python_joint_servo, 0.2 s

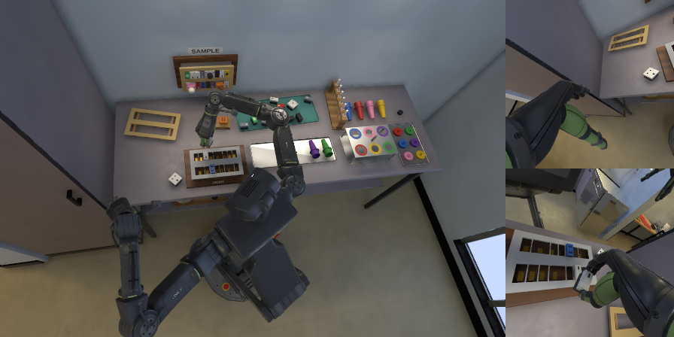R joints 99 32 -84 76 130 -90 -71, 474 -99 139, 1 0 -100, -48 88 0, 39, tips 15 20 124, 23 74 125, 6 74 125, -10 43 56, -22 42 51. L joints 34 117 10 118 117 -84 30, 303 358 305, 0 0 -100, -100 0 0, 96, tips 15 12 123, 21 -106 124, 4 -106 125, -13 -107 122, -28 -104 102. Torso joints 332. Base. Camera -131 301 1377, 26 -35 -90, -63 -77 11
right.servo_j([1.722, 0.560, -1.473, 1.322, 2.266, -1.566, -1.237])
right.gripper.move(0.039)
right.move_thumb(0.015, 0.020, 0.124)
right.move_index(0.023, 0.074, 0.125)
right.move_middle(0.006, 0.074, 0.125)
right.move_ring(-0.010, 0.043, 0.056)
right.move_little(-0.022, 0.042, 0.051)
left.servo_j([0.600, 2.037, 0.180, 2.062, 2.041, -1.460, 0.519])
left.gripper.move(0.096)
left.move_thumb(0.015, 0.012, 0.123)
left.move_index(0.021, -0.106, 0.124)
left.move_middle(0.004, -0.106, 0.125)
left.move_ring(-0.013, -0.107, 0.122)
left.move_little(-0.028, -0.104, 0.102)
torso.move(0.332)
base.move(0.000, 0.000, 0.000)

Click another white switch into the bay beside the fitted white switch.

right.servo_j([1.700, 0.393, -1.442, 1.191, 2.270, -1.734, -1.455])
right.gripper.move(0.024)
right.move_thumb(0.020, 0.065, 0.105)
right.move_index(0.021, 0.049, 0.118)
right.move_middle(0.005, 0.049, 0.115)
right.move_ring(-0.010, 0.044, 0.055)
right.move_little(-0.021, 0.042, 0.050)
left.servo_j([0.601, 2.036, 0.179, 2.062, 2.041, -1.460, 0.519])
